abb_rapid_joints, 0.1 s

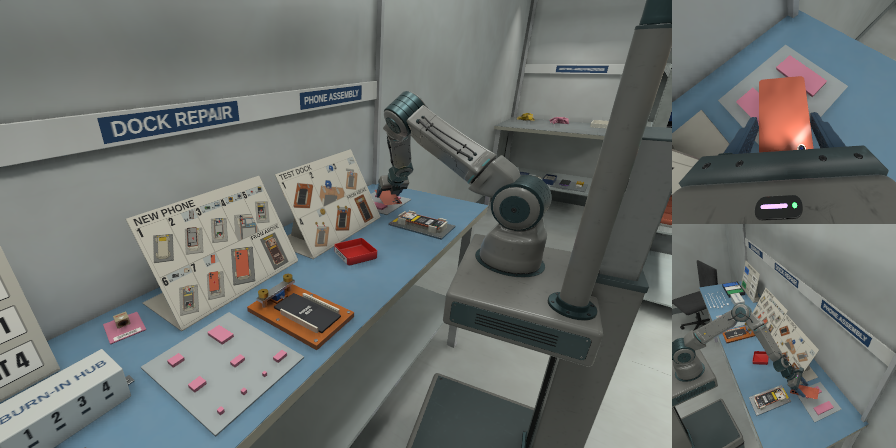R joints 9 58 -43 98 -58 -19 -88, 570 -458 75, 42 -54 -73, -78 -63 0, 75. Torso joints 533. Camera 47 947 614, 44 -80 -42, -88 -48 -1
MoveAbsJ [9.2,58.1,-43.3,97.7,-57.8,-18.8,-88.3], vmax, fine, tool0;
g_MoveTo 74.8;
Set_torso [532.8];

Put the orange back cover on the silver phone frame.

MoveAbsJ [7.0,57.7,-42.9,99.0,-53.9,-10.2,-83.2], vmax, fine, tool0;
g_MoveTo 64.8;
